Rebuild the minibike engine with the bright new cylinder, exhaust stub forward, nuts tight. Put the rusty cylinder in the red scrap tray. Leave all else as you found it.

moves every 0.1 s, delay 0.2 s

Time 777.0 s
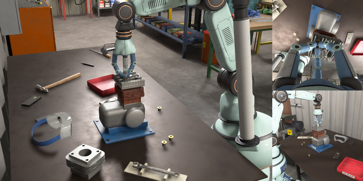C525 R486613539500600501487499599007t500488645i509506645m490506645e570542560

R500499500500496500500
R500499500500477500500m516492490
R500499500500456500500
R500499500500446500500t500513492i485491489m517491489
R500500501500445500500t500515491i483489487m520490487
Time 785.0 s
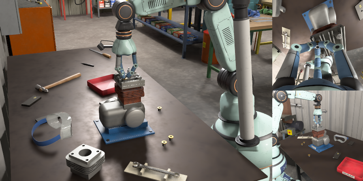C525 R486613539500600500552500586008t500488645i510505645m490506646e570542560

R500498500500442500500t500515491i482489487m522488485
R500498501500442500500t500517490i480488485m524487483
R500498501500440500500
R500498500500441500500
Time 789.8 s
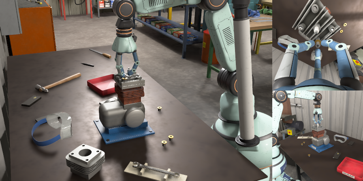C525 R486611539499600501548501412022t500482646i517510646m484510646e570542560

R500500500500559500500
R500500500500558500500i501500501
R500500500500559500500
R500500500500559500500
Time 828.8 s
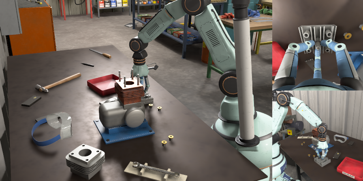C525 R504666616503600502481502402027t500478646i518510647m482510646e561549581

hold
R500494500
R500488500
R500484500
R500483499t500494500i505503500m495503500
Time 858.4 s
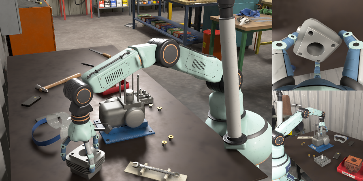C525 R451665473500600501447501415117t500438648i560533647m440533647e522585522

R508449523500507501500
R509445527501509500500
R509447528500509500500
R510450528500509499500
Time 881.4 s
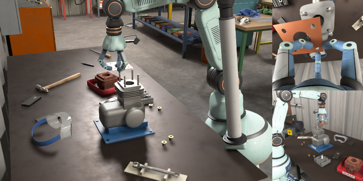C525 R476611546500600503470503405027t500478632i519511631m483511631e561541564

hold
hold
R505501496
R509503493
R512504491
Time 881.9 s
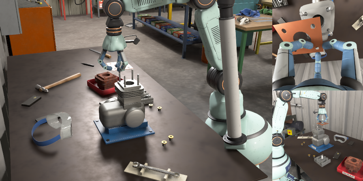C525 R476611546500600503470502405027t500478632i519511631m483511631e561541564

R512505491
R512505490500500499500
R513505490i498498500
R512505492m501499500
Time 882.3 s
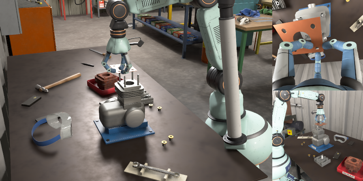C525 R481613543500600503470503405027t500478632i519511631m483511631e564540564

R509505493t500502499
R505505496
R502505499
R500505500m501499499
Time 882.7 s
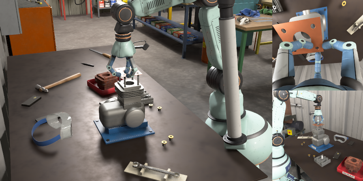C525 R486615539500600503470503405027t500478632i519511632m482511631e567539564

R500506500
R500504500
hold
hold
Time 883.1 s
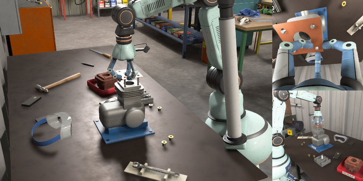C525 R486618538501600503470503405027t500478632i519511632m482511631e567539564

R500504500
R500509500
R500513500
R500514500
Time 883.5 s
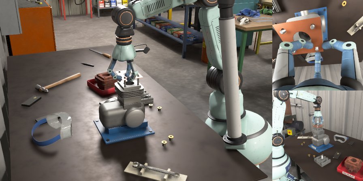C525 R486620538501600503470503405027t500478632i519511632m482511631e566539564

R500513500
R500511500
R500509500
R500506501
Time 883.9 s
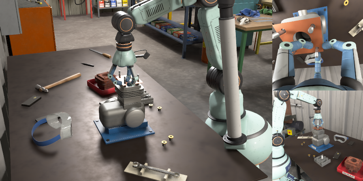C525 R486625538501600503470503405027t500478632i519511632m482511631e565540564

R500503501m500499499
R500501500
hold
hold
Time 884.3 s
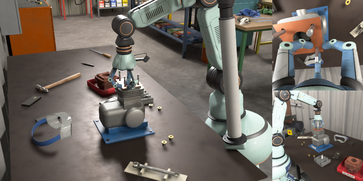C525 R486628538501600503470503405027t500478632i519511632m482511631e565540564

Rt500501500i499499500
Rt500500501i500499500m501500500
Rt500498500i502501500m498501500
Rt500495500i504502500m496502500
Rt500490500i509505500m491505500
Rt500489501i508504501m492504501
hold
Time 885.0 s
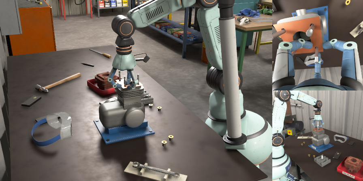C525 R486628538501600503470503405035t500474632i522513632m479513631e564540564

Rt500498500
Rt500501500
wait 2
R501498502
R501497504
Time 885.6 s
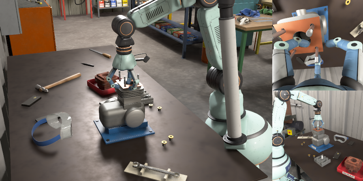C525 R486628538501600503470503405048t500468632i528516633m473515632e564540564

R501494503
R500491501
R500484499
R500477499
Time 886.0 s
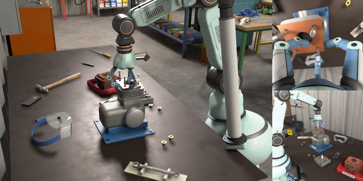C525 R487626540501600503470503405047t500468632i528516633m473515632e565540564

R500472500
R500471500
R500476500
R500482500
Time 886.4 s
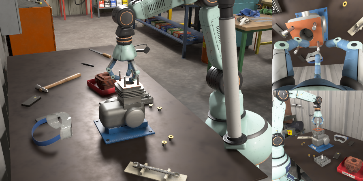C525 R487617539501600503470503405047t500468632i528516633m473515632e567539565

R500491500
hold
hold
Rm499501501
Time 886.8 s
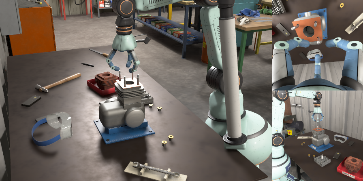C525 R487609539501600503470503405047t500468632i528516633m473515632e568539565

R500500500t500495505i505503505m494503506
Rt500482513i518511514m481511514
Rt500463515i529517515m470517515
Rt500461509i534520509m466520509
Rt500469502
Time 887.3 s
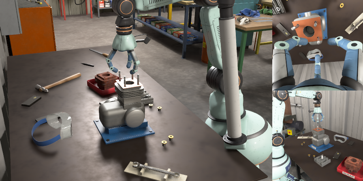C525 R487609539501600503470503405071t500457642i538522642m462522642e568539565

Rt500483498i517510498m484509498
Rt500492499
hold
Rm498501500
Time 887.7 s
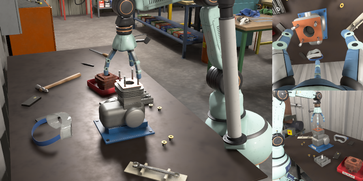C525 R487609539501600503470503405142t500420647i568539647m432539647e568539565

hold
R500499500
R500495500
R500491500
R500488500
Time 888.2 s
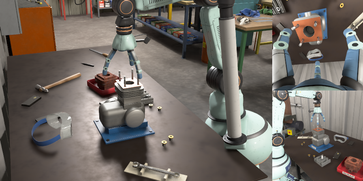C525 R487608539501600503470503405142t500418647i571541646m429541647e568539565

R500486500
R500485500
R500487500
R500495500
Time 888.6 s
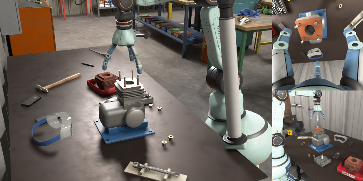C525 R487603539501600503470503405142t500418647i571541646m429541647e569539565

R500503500
hold
hold
hold
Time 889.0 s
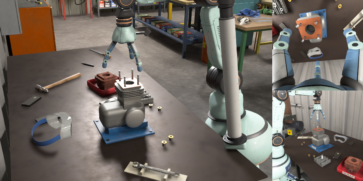C525 R487602539501600503470503405142t500418647i571541646m429541647e569539565

B497502500
B487509500
B475517500
B465524500
B461527500
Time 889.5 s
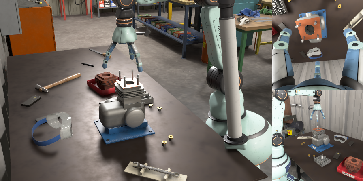C525 R487602538501600502470502405142t500418647i571541646m429541647e570539563

B464525501
B472519501
B485510500
hold
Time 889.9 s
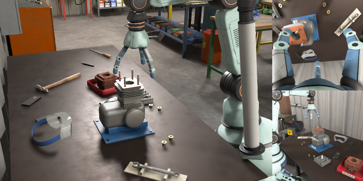C525 R501602519501600503470503405142t500418647i571541646m429541647e583539545

hold
hold
R500500499
hold
